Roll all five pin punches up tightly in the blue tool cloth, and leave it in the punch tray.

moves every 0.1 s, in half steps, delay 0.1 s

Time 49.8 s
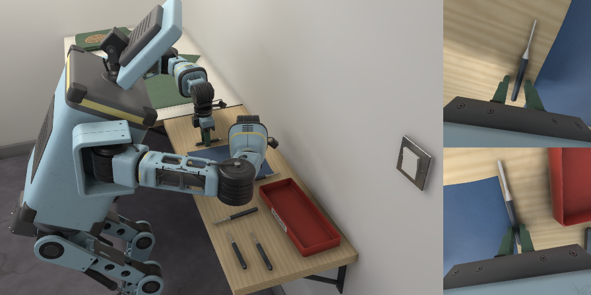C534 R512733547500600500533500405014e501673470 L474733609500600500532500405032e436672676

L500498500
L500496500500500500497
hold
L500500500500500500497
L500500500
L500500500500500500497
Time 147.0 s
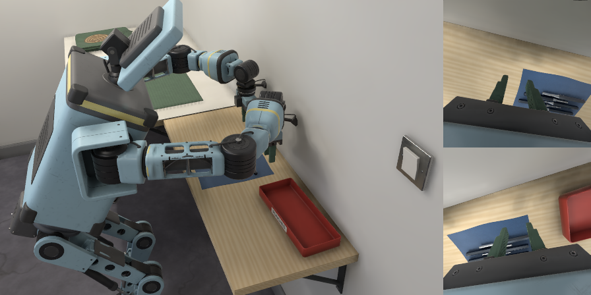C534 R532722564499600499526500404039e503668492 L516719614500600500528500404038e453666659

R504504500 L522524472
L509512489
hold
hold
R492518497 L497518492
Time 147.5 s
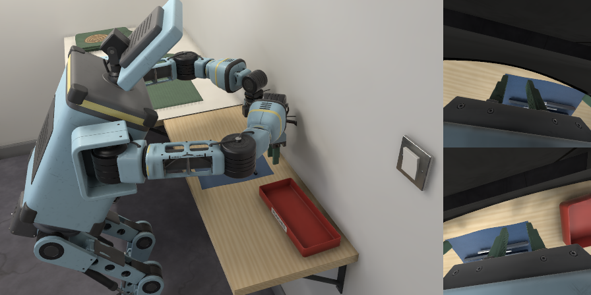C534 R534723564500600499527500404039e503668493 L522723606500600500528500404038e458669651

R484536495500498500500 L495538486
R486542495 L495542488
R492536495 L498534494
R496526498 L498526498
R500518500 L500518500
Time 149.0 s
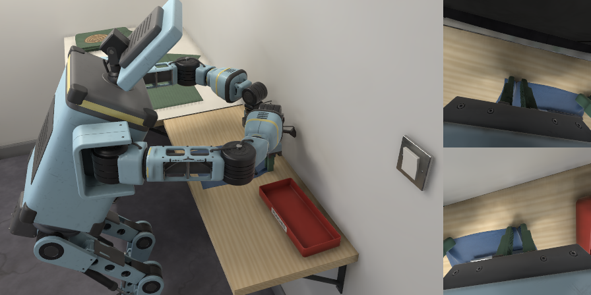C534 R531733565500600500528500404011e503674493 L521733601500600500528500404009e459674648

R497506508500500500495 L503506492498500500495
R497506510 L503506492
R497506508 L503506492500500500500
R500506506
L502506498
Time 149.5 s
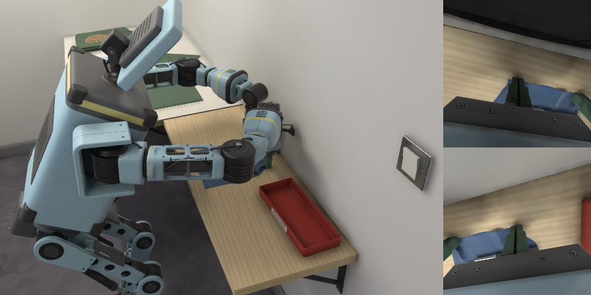C534 R530733567500600500528500404002e503674495 L522733599500600500527500404002e460673646

hold
hold
hold
R498502500504488500500 L500502500496512498500
R496496498510474501500 L498496500492526493500
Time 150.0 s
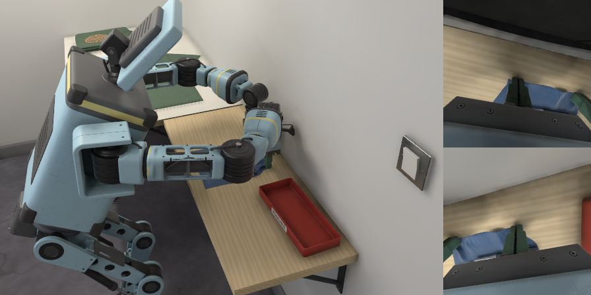C534 R530733567500600500529500404002e503674495 L522733599500600500526500404002e460673646

R496490496512468499500e502494472 L496492502491532491500
R496488498512466499500 L494486502488534493500
R496486498512466499500 L494486500488534493500
R494488496514466501500 L494488500488534493500
R496486496514466501500 L494486500488534493500
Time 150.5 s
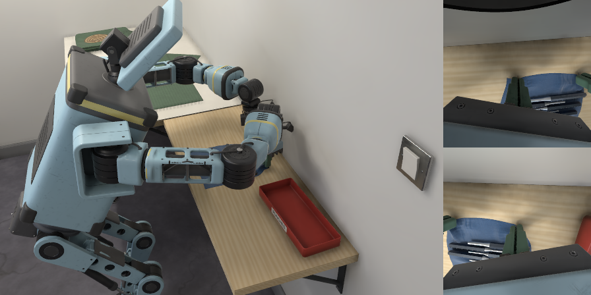C534 R529730566499599511557510418002e503674488 L521731599505599489496489401002e457674652

R494486496512466499500 L492486501491534491500
R494486498512466499500 L492488501491534491500
R494488498514466499500 L492488499489534491500
R492490495514466497500 L490490497491534489500
R490492495515468493500e498500472 L488490499493532487500e484500523
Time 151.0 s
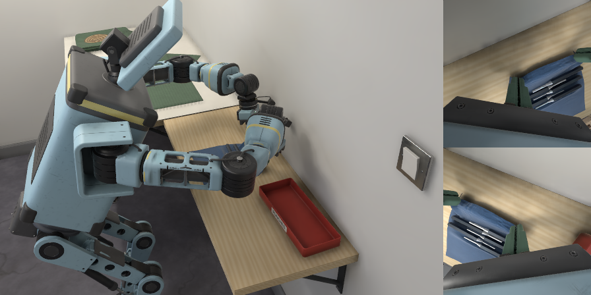C534 R527727566494597523580519443002e503675481 L519727599508597477463481409002e453675658

R486494495513468493500 L488492497493532487500e482500523
R486494495513468491500 L486494497491532485500e480506523
R486494495515468491500 L486496497491532483500
R486494493515468491500 L486496499493532483500
R486494493515468491500 L486494499493532485500
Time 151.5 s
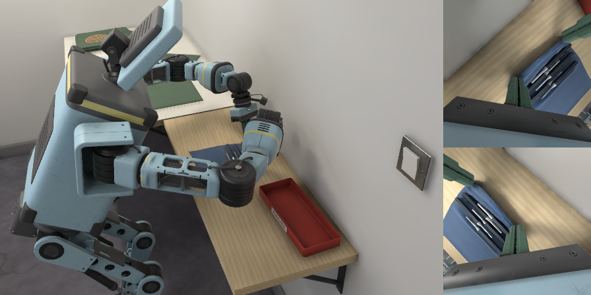C534 R524725565492594535595518473002e501676474 L515725598513593466434482427002e448677664

R486496493515468491500 L486494497493532485500
R486494495515468491500 L486494499493530485500
R484494495513468491500 L484494499493530485500
R484496493513468491500 L482496497495532484500
R482496493513468491500 L480496497495532484500
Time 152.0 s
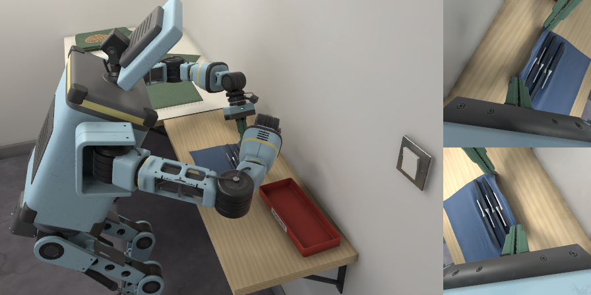C534 R519723564488589545599511505002e499680467 L511723597514588455414489451002e443680669

R479500492511470489500 L478500496497530484500
R479502492507472486500 L478502496499528484500e485502513
R479504492507474486500 L476504494501526484500e487500511
R479506490507476486500 L476504494503526484500
R477506490505476486500 L476506494503524486500
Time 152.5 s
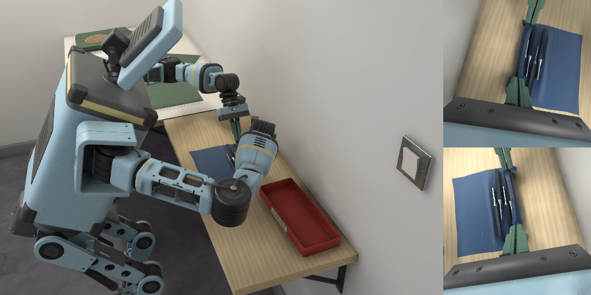C534 R514723562486585550595497532002e497682462 L505723595515585450403504476002e438682673

R477504492505476486500 L478506494503524486500
R476506494505476486500 L478506494503524486500
R478506494505476486500e495498486 L478504494503524484500
R479504492507476486500 L476504494501524484500
R477504492507476486500 L476504494501524486500
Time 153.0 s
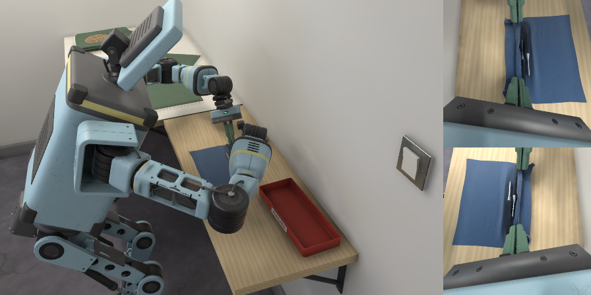C534 R507725560485584552584483552002e495684458 L499725593516584448402518500002e435684675

R477506492505476486500 L477504492503524486500
R478504494505476486500 L479504492503524484500
R480502495505478488500 L480504495501520486500
R484502495505482490514 L484504497501516490514
R490500497 L490500499
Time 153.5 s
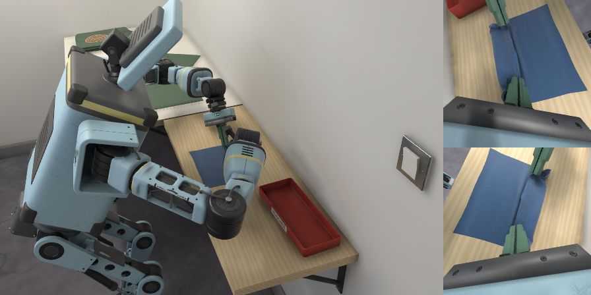C534 R502726558484583553568470567002e493685454 L493726591516583446407531520002e431686677

R498498498500498498518 L496498502500504498523
R502498496500500500500 L500496502
R502498496 L500498502
R500498498 L500498502
hold
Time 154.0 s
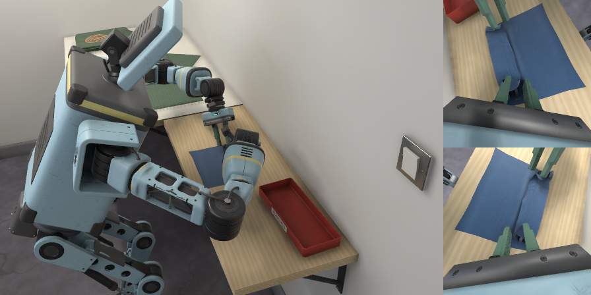C534 R501725557484583553566468569026e493685453 L492725592516583446408533523026e430686678

hold
hold
R493484489492492493500 L488484505510506499500e508476501
R484468479485484487512 L475468508520516498512
R474470478483478485500 L467470506522522498500
R469484482483474487500 L462486499522526498500
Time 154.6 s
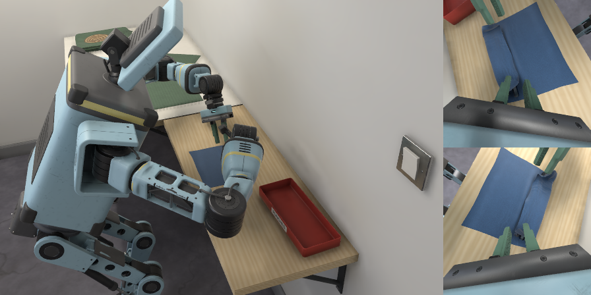C534 R499722555485587548560469574031e494682453 L489722593514586451410532530027e431681678

R467496485485472489500 L462496493520528498500
R465502487487470489500 L465502489518530497500
R463506487487470489500e509484515 L465504489518530497500
R463506489485470489500 L463506489518530497500
R463506489487470489500 L463506489516530499500
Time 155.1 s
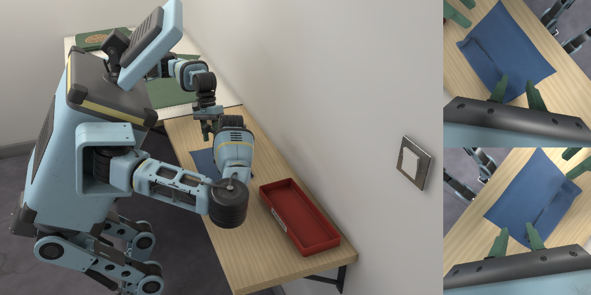C534 R490720551486594531534475590038e496677456 L479720592506594466423526558038e435677676

R465506489487470489500 L465506489516530499500
R465504489487470489500 L465506489518530497500
R465504489487470489500 L463506489518530497500
R465506489487470489500 L465504489516530497500
R465506489487470489500 L465506489516528497500e526482476
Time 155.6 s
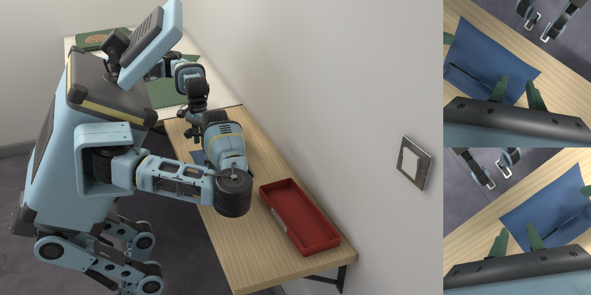C534 R480722548490598516505485599038e499675463 L469722589500598481444515581038e441675671

R465504489487470489500 L465506489518530497500
R467504489487472489500 L467504491518528497500
R471504492489476489500 L471504492514524499500
R478502494490480493500 L479502492510520499500
R488500497 L488500495
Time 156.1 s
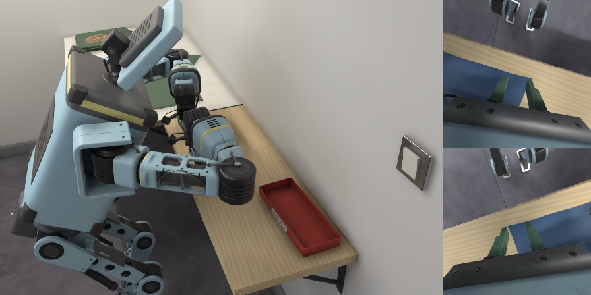C534 R471723545498600502477498597038e502673472 L460723586500600497468503595038e448671665

R496500498498498498500 L496500500502502500500
hold
hold
R514518503 L505518510
R526536506 L513536519
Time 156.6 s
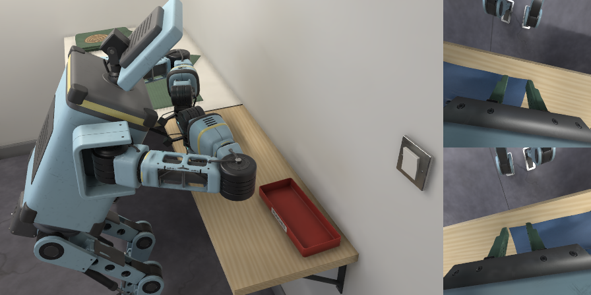C534 R469723544500600499473501596038e502672475 L458723586500600500472500596038e450671663

R524540506 L513540519
R514536503 L507536513
R506528500 L502528504
R502520500e498506500 L500518500
R500510500e500498498 L500510500
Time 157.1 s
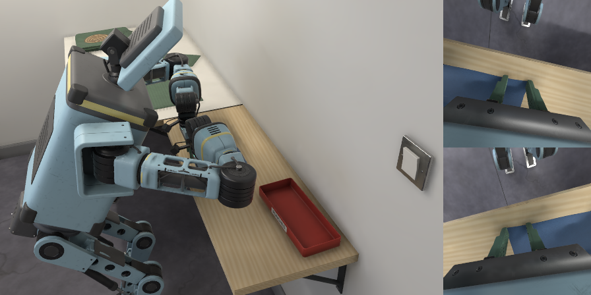C534 R474732546500600499473501596038e501678473 L461733589500600500472500596038e446676666

hold
hold
R500504504500500502492 L500504496500500500490
R497504508500500502490 L503504492500500500490
R497504508500500500490 L503504492500500502492
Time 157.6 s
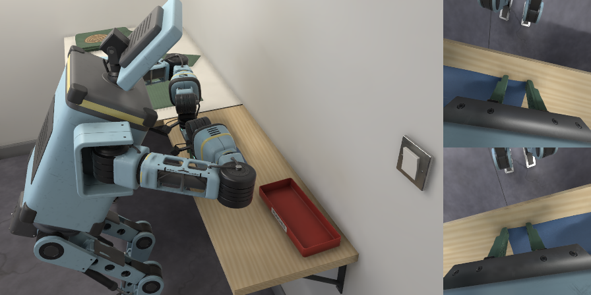C534 R474733546500600500473500596032e501677473 L461733589500600500472500596030e447677665

R497504508500500500490 L503504492500500502490
R497504508500500500492 L503504490500500500490
R497504510500500500491 L503504490500500500491
R497504510 L503504490
R497504508498500500495 L503504492500500500495
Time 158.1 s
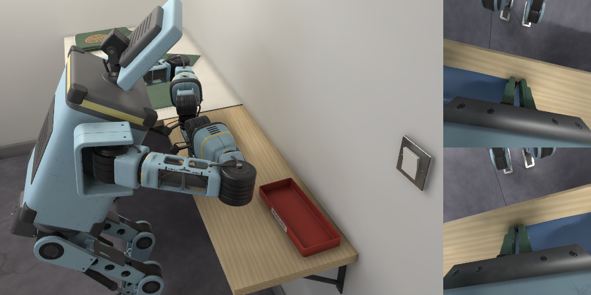C534 R473733548500600500473500596007e502678476 L461733587500600500472500596009e449677663

R497504508 L503504492
R497504510 L503504492
hold
hold
L500504498
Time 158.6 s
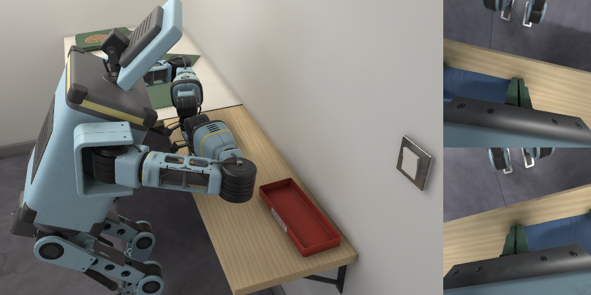C534 R473733550500600499472501596002e502678479 L462733585500600500472500596002e450677662

hold
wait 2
R506490500506512504500 L508490503492488499500
R512476501512524507500 L514476507486476499500
R514466499514530507500 L517466509484470499500
R514464499514532507500 L517462509484468499500
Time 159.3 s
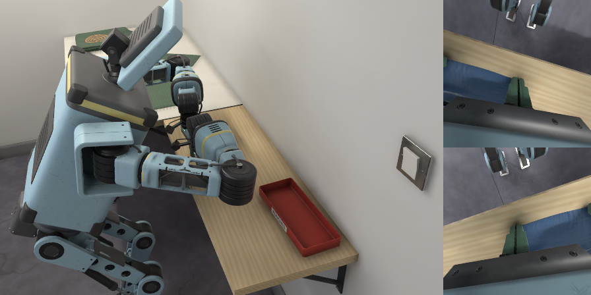C534 R474731550498600504481496598002e501677475 L464731586501600495464505593002e448677664

R518466501514532507500 L519464509484468499500
R520470503513532509500 L521470510486468501500
R522474504511532509500 L523476510486468503500
R524478506511532511500 L523480510486468505500
R524482506511532513500 L525482508486468505500e483498517
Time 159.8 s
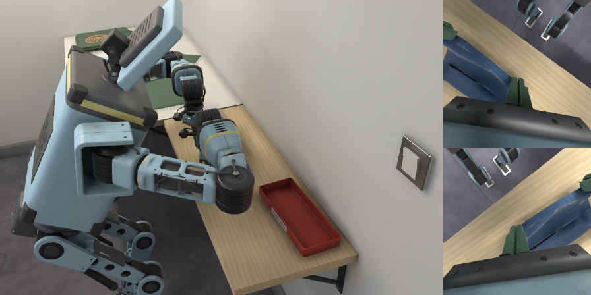C534 R479722551493598517512484598002e500676466 L469722588504598482438517576002e441675671

R526486506509532513500 L525484508486468505500e483496517
R528486506507534513500 L525486508486468505500e483498515
R527486508507534513500 L527486510485468507500
R528488506507532513500 L527488510487466507500
R528490504507532513500e495494486 L527490512487466507500
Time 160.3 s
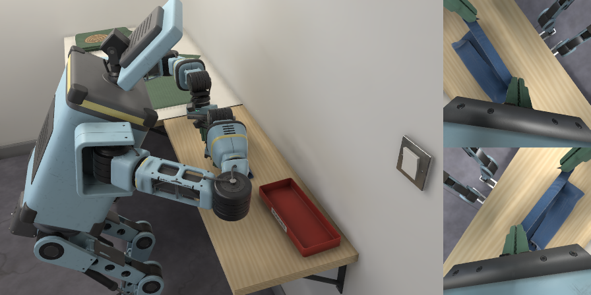C534 R486717553489595529544479587002e498677461 L476717590506595469417522551002e437675675

R530492504507532513500 L529492512487468507500
R532494506505534512500 L529494512487468509500
R532498506503534514500 L529498512489468511500
R534502505503532514500 L531502514491468511500
R534506505503532516500 L533506515491466511500
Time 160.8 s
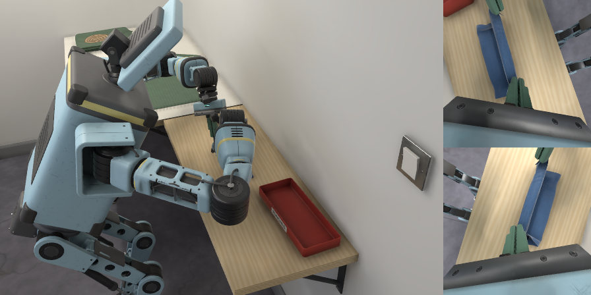C534 R494715556487591539571481568002e497677458 L484715592510591460404519520002e434677677

R536510505501532516500 L533510515491466513500
R536512505499532516500 L533512517491468513500
R536512507499532516500 L533514517491468513500e500504498
R536514505499532518500 L533516517491468515500e500504498
R538514505501532518500 L533514515491468515500e502506496
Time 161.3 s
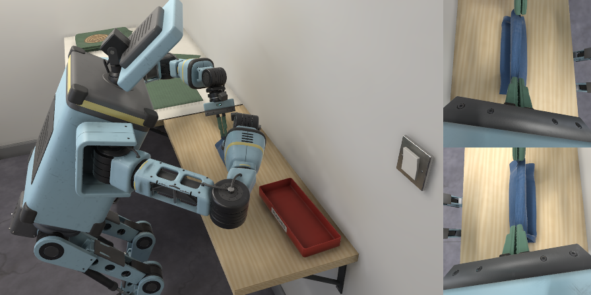C534 R503717558485588546590493544002e496680458 L493717594512587453401508489002e434679676

R538514507501532516500 L533514515491470515500
R536514505499530516500 L533514515493470514500
R530512504497526514500 L529514514495474514500
R526510504497520510500 L523510512497480512500
R522508504497518508500 L521508510497484510500
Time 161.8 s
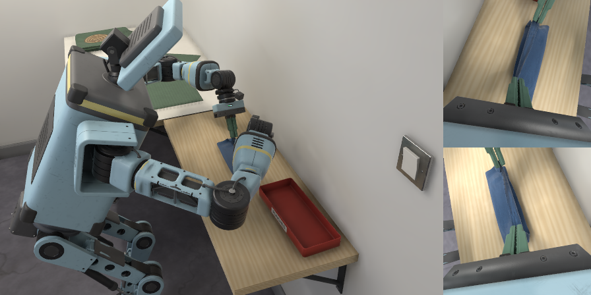C534 R512721561484585551598508517002e496683460 L502721597514585449408493462002e435682675

R522508502495516508500 L519508509499484508500
R522510502495514508500 L519510509499486508500
R520510503495514508500 L519510507499486508500
R520510503495514508500 L519508507499486508500
R520508503495514508500 L519508507499486508500
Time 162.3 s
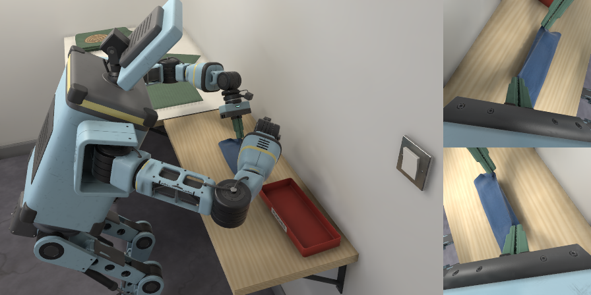C534 R518723563485584552599516502002e497684463 L508723598515584448415484450002e437683673

R520508503495514508500 L519508507499486510500
R520508505495514508500 L517508507499488510500
R520508505495514508500e505494512 L519508507499488508500
R520508505495514508500e505494512 L519508507499486508500
R520508505497512508500e505498514 L518508505499486508500
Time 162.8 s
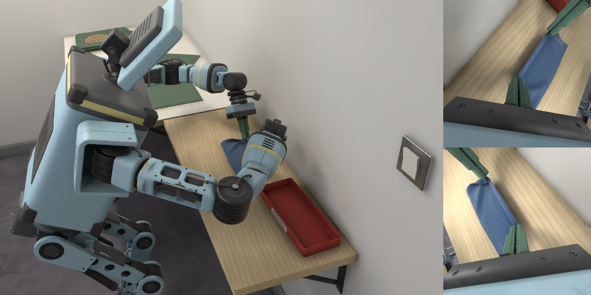C534 R523725564485585551596524489002e498684466 L514725600515584448424476440002e440684670

R518508505497512508514 L518508505499488508514
R512502501 L512504505
R504498498498502500523 L502498502500498502524
R500496498 L498496502
R498498496500500500500 L498496502
